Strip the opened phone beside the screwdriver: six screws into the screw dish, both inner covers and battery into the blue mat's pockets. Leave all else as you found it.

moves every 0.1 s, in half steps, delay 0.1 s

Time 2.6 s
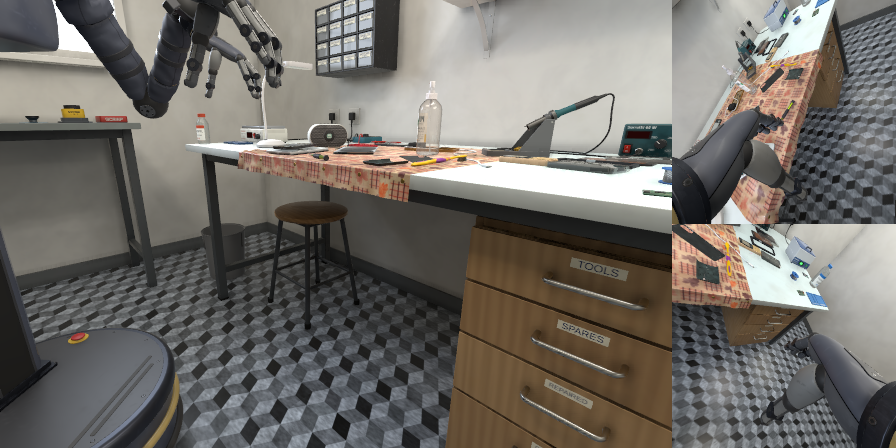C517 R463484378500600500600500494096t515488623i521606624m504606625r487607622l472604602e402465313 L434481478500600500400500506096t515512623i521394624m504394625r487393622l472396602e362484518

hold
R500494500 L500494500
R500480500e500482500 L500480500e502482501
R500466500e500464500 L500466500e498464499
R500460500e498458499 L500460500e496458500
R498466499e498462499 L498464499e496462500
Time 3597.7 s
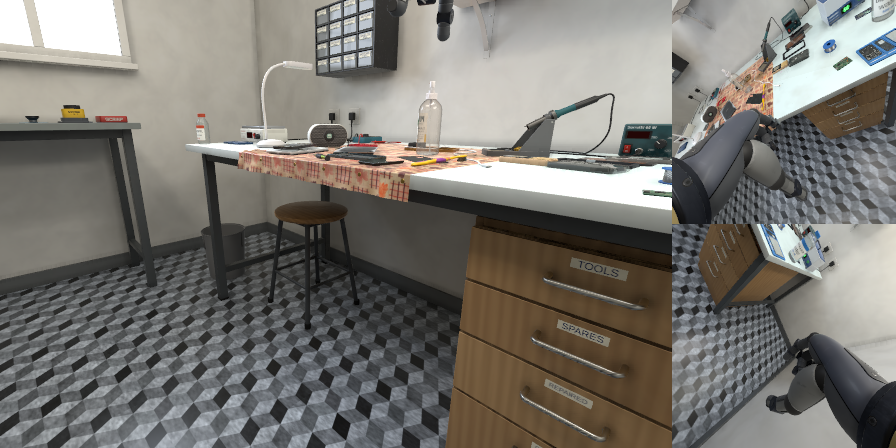C517 R640494179525597492531500595042t515508624i515586625m506544574r490540566l479539560e549464147 L517474344500600501444501417072t515512623i515394624m506456574r490460566l478461559e422415318

B500500571
B500500575
R500500500 L498500499 B500500578
B500500580
B500500581
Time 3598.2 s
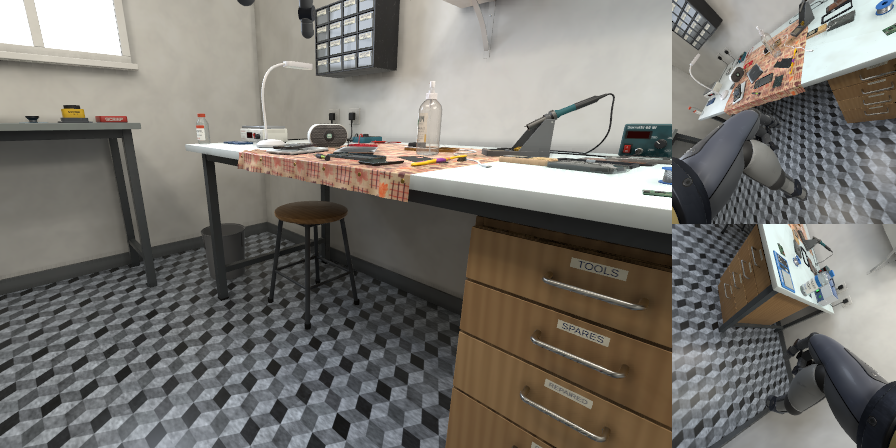C517 R647494213526597499503500600042t515508624i515586625m506544574r490540566l479539560e568464157 L482474337500600501470501404072t515512623i515394624m506456574r490460566l478461559e399415287

B500500581
B500500581
B500500580
B500500578
B500500576
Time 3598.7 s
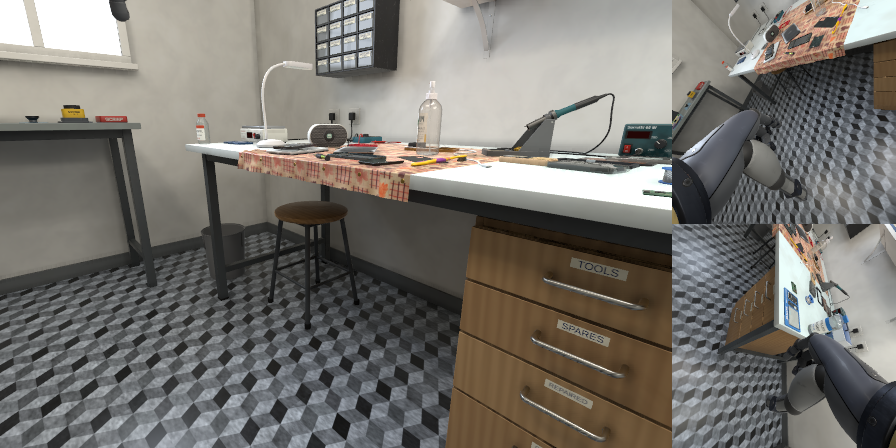C517 R643494252525597507472500596042t515508624i515586625m506544574r490540566l479539560e585464174 L448474319500600501501501400072t515512623i515394624m506456574r490460566l478461559e384415245

B500500573
B500500569
B500500564
B500500558
B500500553
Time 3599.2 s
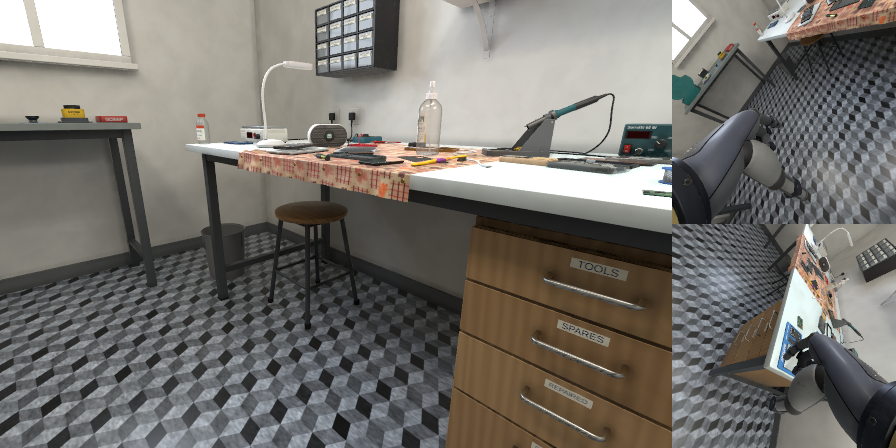C517 R630494283522597514447500585042t515508624i515586625m506544574r490540566l479539560e595464193 L424474295499600500529501404072t515512623i515394624m506456574r490460566l478461559e383415206

L502500501 B500500547
B500500540
B500500532
B500500525
R501500498 L502498501 B500500518
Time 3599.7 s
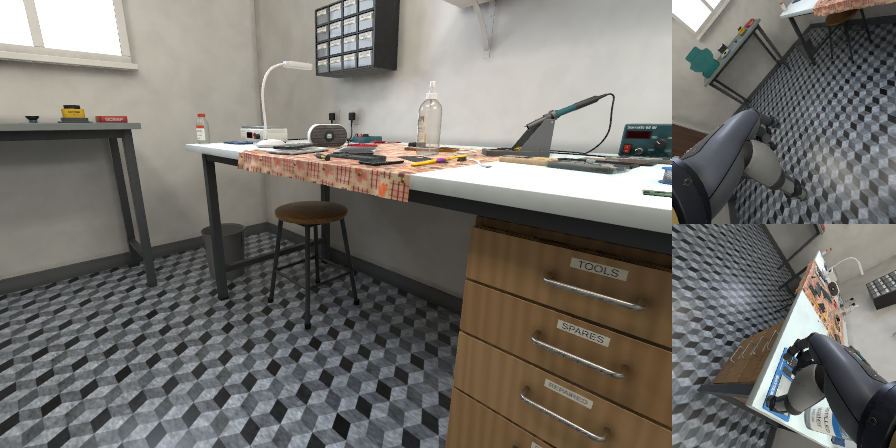C517 R617494301520597517433500575042t515508624i515586625m506544574r490540566l479539560e599464206 L413474277499600500545501411072t515512623i515394624m506456574r490460566l478461559e387415183

L501498503 B500500510
L501500503
B503500500
B508500500
B512500500
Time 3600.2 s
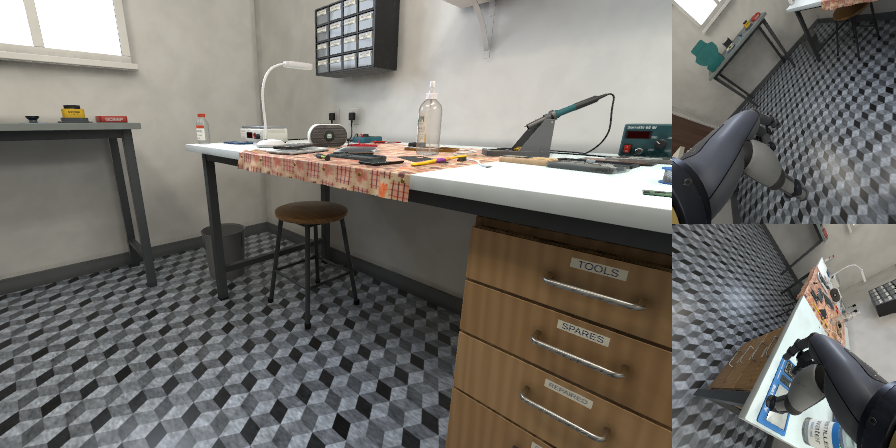C517 R614494304519596518431500572042t515508624i515586625m506544574r490540566l479539560e599464209 L411474273499600500548501412072t515512623i515394624m506456574r490460566l478461559e388416179

B516500500
B520500500
B525500500
B529500500
B532500500
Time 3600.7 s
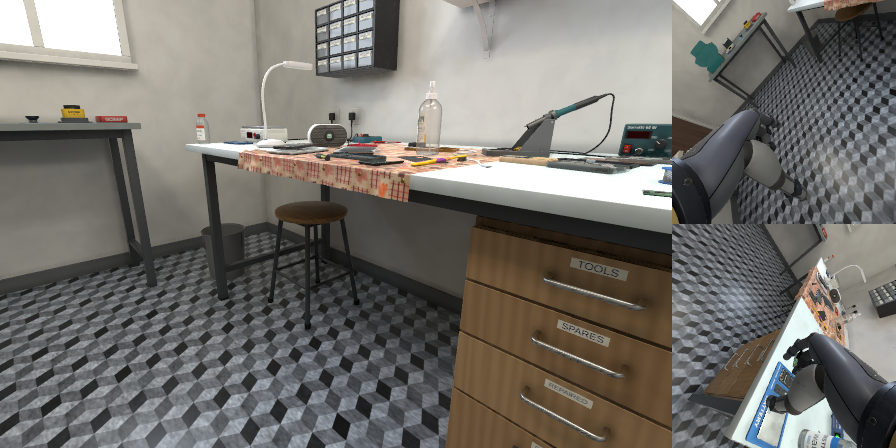C517 R610494313519596518431500572042t515508624i515586625m506544574r490540566l479539560e594464217 L406474282499600500548501412072t515512623i515394624m506456574r490460566l478461559e384416187

B536500501
R500500500 B540500501
B544500501
B547500501
B550500501
